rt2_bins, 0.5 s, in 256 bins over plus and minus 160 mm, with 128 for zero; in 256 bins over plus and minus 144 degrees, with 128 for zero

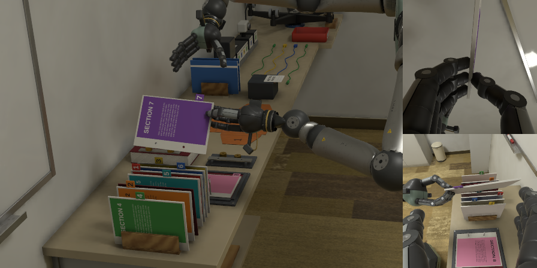R 689 80 410, 1 88 -48, 100 -1 -1, 126, tips 0 -75 145, 23 74 147, 0 74 147, -23 74 147. L 617 223 302, 100 -9 4, 5 82 58, 0, tips 0 9 144, 23 -7 146, 0 -7 146, -23 -7 146. Base. Camera 157 1902 956, 26 -89 -38, -96 -26 -6

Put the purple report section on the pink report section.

0 128 127 128 128 128 128 0 128 128 128 128 128 128 128 128 128 128 128 128 116 39 58 150 127 131 254 128 128 128 128 128 128 128 128 128 128 128 128 128 128 128
